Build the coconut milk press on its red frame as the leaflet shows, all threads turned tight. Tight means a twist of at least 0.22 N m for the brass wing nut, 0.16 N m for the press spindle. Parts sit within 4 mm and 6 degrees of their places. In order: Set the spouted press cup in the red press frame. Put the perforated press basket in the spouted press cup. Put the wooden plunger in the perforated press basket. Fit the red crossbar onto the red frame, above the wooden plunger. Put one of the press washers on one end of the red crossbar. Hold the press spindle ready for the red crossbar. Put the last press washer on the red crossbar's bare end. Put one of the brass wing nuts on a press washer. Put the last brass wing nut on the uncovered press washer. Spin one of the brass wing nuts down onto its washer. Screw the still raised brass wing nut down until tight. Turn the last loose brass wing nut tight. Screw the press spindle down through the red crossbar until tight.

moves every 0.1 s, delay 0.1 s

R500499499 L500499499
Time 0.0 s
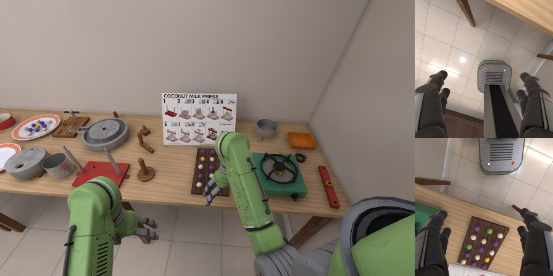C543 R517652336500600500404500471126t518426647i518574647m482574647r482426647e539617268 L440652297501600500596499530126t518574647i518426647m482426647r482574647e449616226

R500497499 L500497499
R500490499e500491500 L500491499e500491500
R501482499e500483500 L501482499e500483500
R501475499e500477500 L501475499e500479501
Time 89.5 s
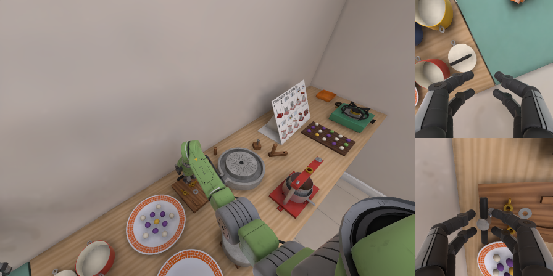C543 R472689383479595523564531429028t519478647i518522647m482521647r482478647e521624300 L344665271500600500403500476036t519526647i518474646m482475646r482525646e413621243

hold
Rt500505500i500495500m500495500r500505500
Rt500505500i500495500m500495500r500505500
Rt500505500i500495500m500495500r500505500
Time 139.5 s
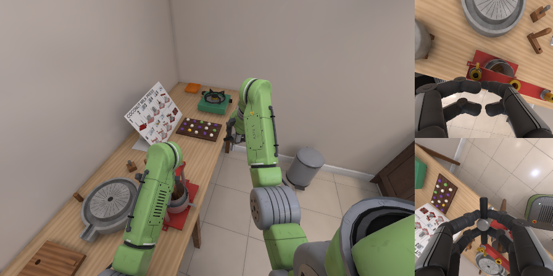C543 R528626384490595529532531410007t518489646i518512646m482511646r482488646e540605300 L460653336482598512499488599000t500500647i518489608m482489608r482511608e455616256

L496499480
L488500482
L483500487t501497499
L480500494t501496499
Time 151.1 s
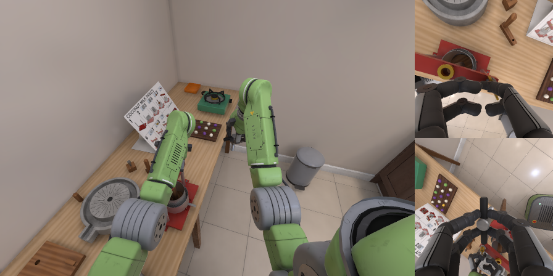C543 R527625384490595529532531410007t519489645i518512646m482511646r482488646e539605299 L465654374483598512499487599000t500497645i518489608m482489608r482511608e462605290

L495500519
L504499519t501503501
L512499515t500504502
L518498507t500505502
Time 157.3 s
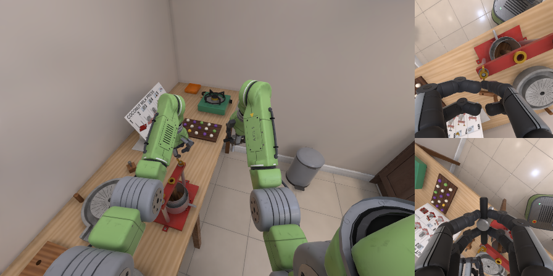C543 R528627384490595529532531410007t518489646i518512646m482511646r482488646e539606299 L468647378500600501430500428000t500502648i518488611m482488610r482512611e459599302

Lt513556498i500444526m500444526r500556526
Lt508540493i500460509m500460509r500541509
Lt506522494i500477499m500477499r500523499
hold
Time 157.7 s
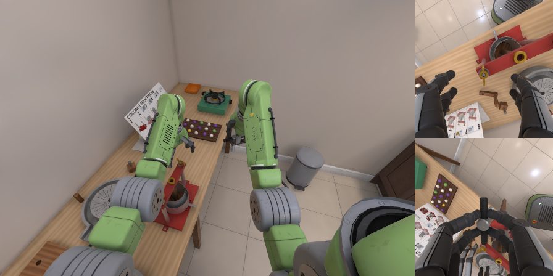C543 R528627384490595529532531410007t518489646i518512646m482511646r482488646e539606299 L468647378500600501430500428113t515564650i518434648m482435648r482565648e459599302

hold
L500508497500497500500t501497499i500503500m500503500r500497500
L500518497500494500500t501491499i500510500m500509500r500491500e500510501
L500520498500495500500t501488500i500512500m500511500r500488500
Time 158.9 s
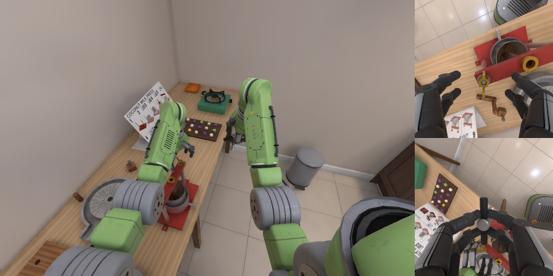C543 R528625384490595529532531410007t518489646i518512646m482511646r482488646e539605299 L469655378500600500435500424091t518557647i518450647m482448647r482549647e459602301

Lt500493500i500504500m500504500r500496500
Lt500494500i500504500m500504500r500495500
Lt500495500i500504500
Lt500496500i500505500m500504500r500495500
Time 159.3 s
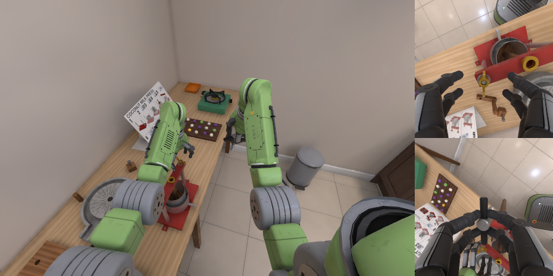C543 R528625384490595529532531410007t518489646i518512646m482511646r482488646e539605299 L469655378500600500435500424078t518549647i518455647m482452647r482544647e459602301

Lt500496500i500505500m500504500r500495500
Lt500496500i500505500m500504500r500495500
Lt500496500i500505500m500504500r500495500
Lt500496500i500505500m500504500r500495500
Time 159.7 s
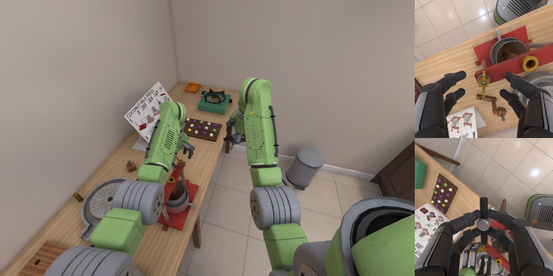C543 R528625384490595529532531410007t518489646i518512646m482511646r482488646e539605299 L469655378500600500435500424068t518544647i518461647m482457647r482539647e459602301

Lt500496500i500505500m500505500r500495500
Lt500495500i500505500m500505500r500495500
Lt500495500i500505500m500505500r500495500
Lt500495500i500506500m500505500r500494500
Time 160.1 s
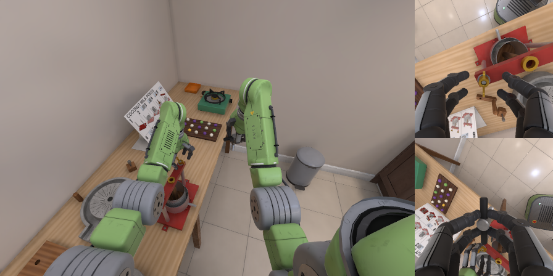C543 R528625384490595529532531410007t518489646i518512646m482511646r482488646e539605299 L469655378500600500435500424057t518539647i518466647m482462647r482533647e459602301

Lt500495500i500506500m500505500r500494500
Lt500495500i500506500m500506500r500494500
Lt500494500i500506500m500506500r500494500
Lt500494500i500506500m500506500r500494500
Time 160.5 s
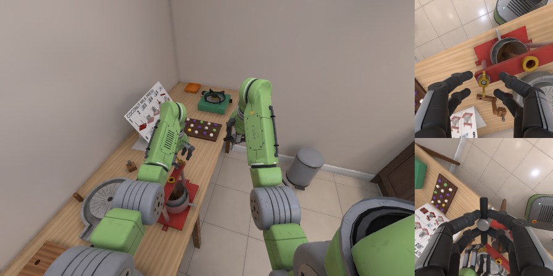C543 R528625384490595529532531410007t518489646i518512646m482511646r482488646e539605299 L469655378500600500435500424044t518533647i518473647m482468647r482526647e459602301

Lt500494500i500506500m500506500r500494500
Lt500494500i500506500m500506500r500494500
Lt500494500i500506500m500506500r500494500
Lt500494500i500506500m500506500r500494500
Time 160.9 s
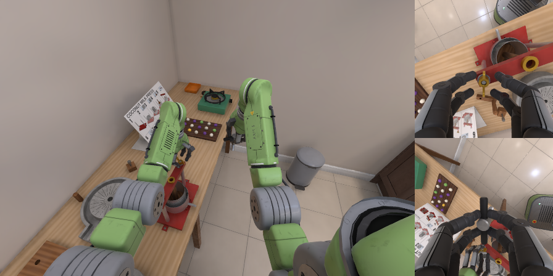C543 R528625384490595529532531410007t518489646i518512646m482511646r482488646e539605299 L469655378500600500435500424029t518525647i518480647m482475647r482520647e459602301

Lt500494500i500506500m500506500r500494500
Lt500494500i500506500m500506500r500494500
Lt500494500i500506500m500506500r500494500
Lt500494500m500506500
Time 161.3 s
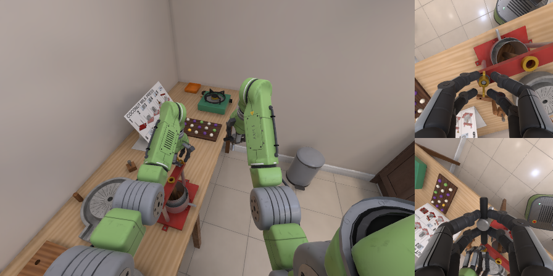C543 R528625384490595529532531410007t518489646i518512646m482511646r482488646e539605299 L469655378500600500435500424015t518518647i518487647m482481647r482513647e459602301

Lt500494500m500506500
Lt500494499i500502499m500507499
Lt500497499i500505498m500506498r500495498
Lt500494497i500511495m500510495r500490495
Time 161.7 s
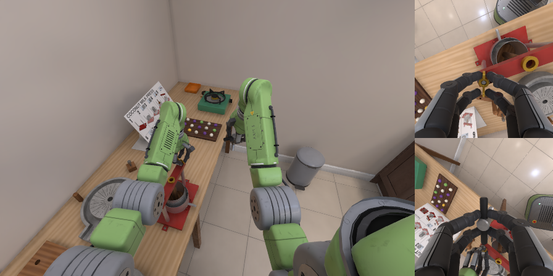C543 R528625384490595529532531410007t518489646i518512646m482511646r482488646e539605299 L469655378500600500435500424004t518511647i518490647m482489647r482510647e459602301

Lt500498500i500501500m500502500r500499499
Lt500501501m500498501
Lt500492496i500514493m500513494r500485493
Lt500481490i500529483m500528484r500470483
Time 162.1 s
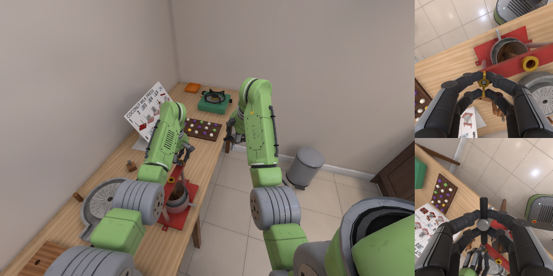C543 R528625384490595529532531410007t518489646i518512646m482511646r482488646e539605299 L469655378500600500435500424003t518510647i518491647m482490646r482509646e459602301

L499499498500503500500t500474483i500538473m500537474r500462473
L499498498500518500500t500476485i500536474m500536475r500464474
L499498498500534500500m500535476
L499498498500542500500
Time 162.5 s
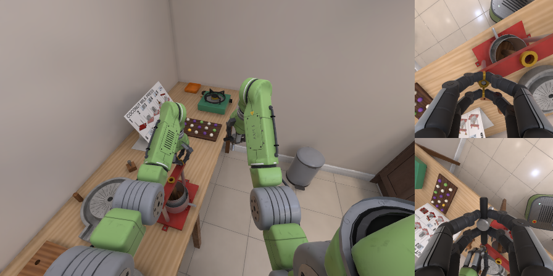C543 R528625384490595529532531410007t518489646i518512646m482511646r482488646e539605299 L469655378500600500422500437000t518507645i518493645m482493645r482507645e459602301

L499498498500544500500
L499498498500544500500r500464475
L499498498500543500500
L499498498500543500500
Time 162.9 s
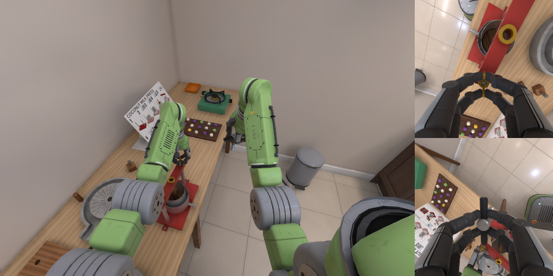C543 R528625384490595529532531410007t518489646i518512646m482511646r482488646e539605299 L469655378500600500400500497000t518507645i518493645m482493645r482507645e459601301

L499498498500543500500
L499497498500544500500
L499497498500543500500
L499497498500535501500
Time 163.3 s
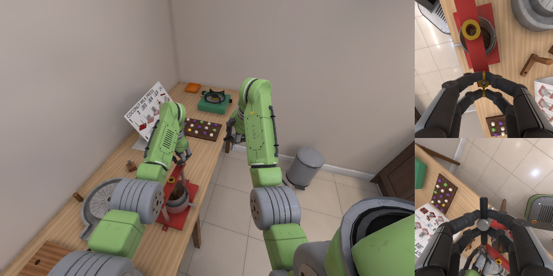C543 R528625384490595529532531410007t518489646i518512646m482511646r482488646e539605299 L469655378501600500419500558000t518506645i518493645m482494645r482507646e459600301

L499497498500526501500
L499497498500515500500
L499497498500506500500t500480487m500532477r500462474
hold
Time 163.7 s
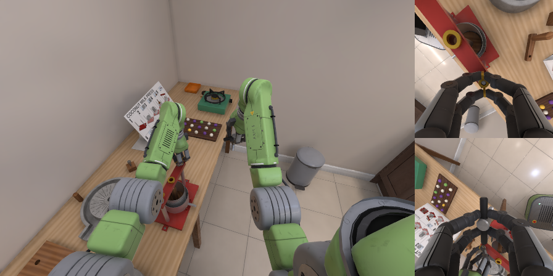C543 R528625384490595529532531410007t518489646i518512646m482511646r482488646e539605299 L469655378501600500440500580000t519505644i518491646m482495644r482509646e459599300

hold
L499498498500502500500t500489494i500522489m500517490r500478489
Lt499500500i500501500m500501500r500499500
Lt500501500i500499500m500499500r500501500
Lt500502500i500499500m500499500r500501500
L499499497t500502499i500500499m500499499r500501499
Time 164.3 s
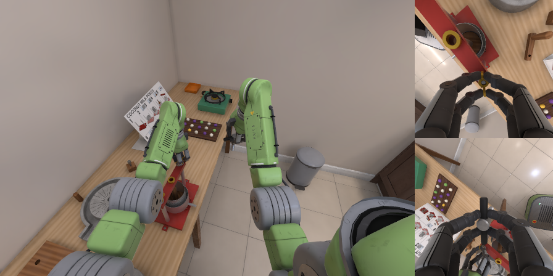C543 R528625384490595529532531410007t518489646i518512646m482511646r482488646e539605299 L469655378500600500441500580001t518506645i518488647m482493646r482511647e459598301

Lt500503500i500499499m500498499r500501499
Lt500506501i500496499m500493500r500506499
Lt500507502i500495500m500492501r500506500
Lt500506502m500493502r500504501
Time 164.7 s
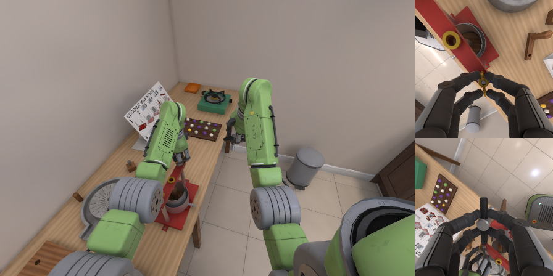C543 R528625384490595529532531410007t518489646i518512646m482511646r482488646e539605299 L469655378500600500441500581007t519510644i518486646m482491645r482513646e459598301

Lt500504501
Lm500498501
Lt500502500
Lm500499500
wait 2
L499489498
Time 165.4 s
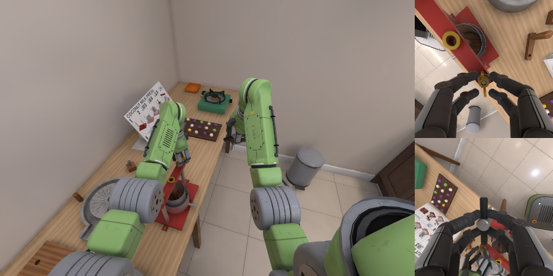C543 R528625384490595529532531410007t518489646i518512646m482511646r482488646e539605299 L469655378500600500441500581018t519517646i518483646m482483646r482517647e459598301

L499479497
L498471493500499500500
L496469486500498500500
L491478471500497500500
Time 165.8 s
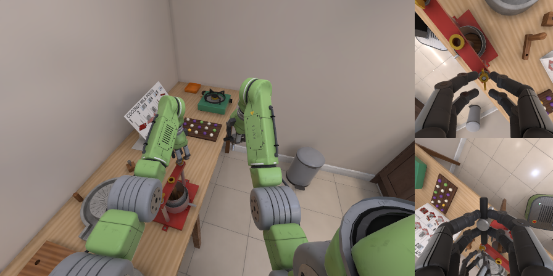C543 R528625384490595529532531410007t518489646i518512646m482511646r482488646e539605299 L468647377500600500441500581018t519517646i518483646m482483646r482517647e459596300

L487492455499495500500
L484501445499494500500
L482503440499493500500
L481504439499493500500
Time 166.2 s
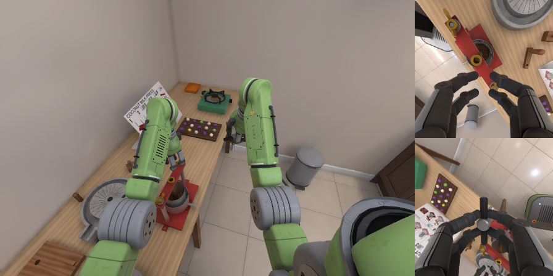C543 R528625384490595529532531410007t518489646i518512646m482511646r482488646e539605299 L464642361500600501436499577018t519517646i518483646m482483646r482517647e456604286

L481505441498493500500
L484507451498495500500
L486508464498497501500
L492505480
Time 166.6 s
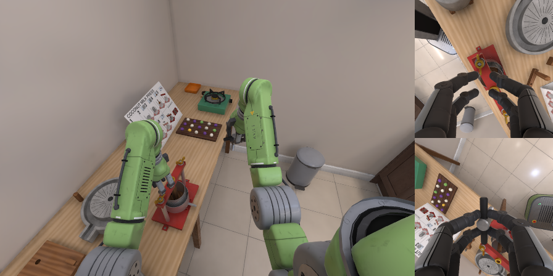C543 R528625384490595529532531410007t518489646i518512646m482511646r482488646e540605300 L457644338501600502429499570018t519517646i518483646m482483646r482517647e452610265

L497502493
L499501498499500500500
hold
hold
